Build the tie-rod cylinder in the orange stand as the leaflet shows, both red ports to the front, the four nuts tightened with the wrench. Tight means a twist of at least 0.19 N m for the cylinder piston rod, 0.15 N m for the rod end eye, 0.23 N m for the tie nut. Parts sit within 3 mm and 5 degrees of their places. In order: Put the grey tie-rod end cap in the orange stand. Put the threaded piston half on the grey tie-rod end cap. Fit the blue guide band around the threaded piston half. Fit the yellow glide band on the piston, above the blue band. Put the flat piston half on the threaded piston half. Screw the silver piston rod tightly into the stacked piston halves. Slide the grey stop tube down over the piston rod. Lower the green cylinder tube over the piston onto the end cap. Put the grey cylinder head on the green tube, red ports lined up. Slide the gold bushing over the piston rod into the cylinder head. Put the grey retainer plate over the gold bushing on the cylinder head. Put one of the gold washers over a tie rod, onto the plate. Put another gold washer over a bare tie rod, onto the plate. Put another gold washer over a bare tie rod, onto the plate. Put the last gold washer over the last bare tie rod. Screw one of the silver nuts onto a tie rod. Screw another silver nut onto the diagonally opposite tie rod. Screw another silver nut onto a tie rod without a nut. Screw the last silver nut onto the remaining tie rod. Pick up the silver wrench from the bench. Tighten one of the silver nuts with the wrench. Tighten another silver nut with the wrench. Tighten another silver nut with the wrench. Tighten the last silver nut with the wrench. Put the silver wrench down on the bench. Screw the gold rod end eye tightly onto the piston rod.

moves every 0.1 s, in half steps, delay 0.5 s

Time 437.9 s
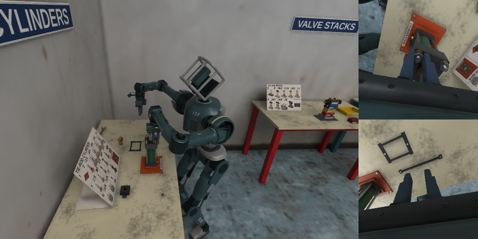C529 R432685598499600500506500600025e468648662 L470690517499600500400499493016e505645450

L497500499500614500500e500502500
L498500501500616500500
L498500501500616500500
L498500501500616500500
L498500501500614500500
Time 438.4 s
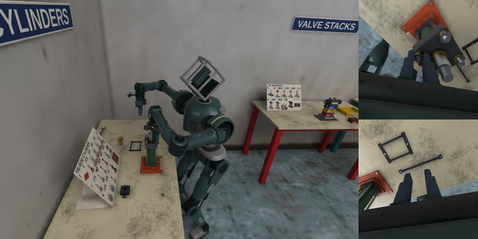C529 R432685598499600500506500600025e468648662 L470690517499600500448500585016e504649451

L498500501502614499500e501504497
L498500501502590499500
L498500501500542500500
L498500501500510500500
hold
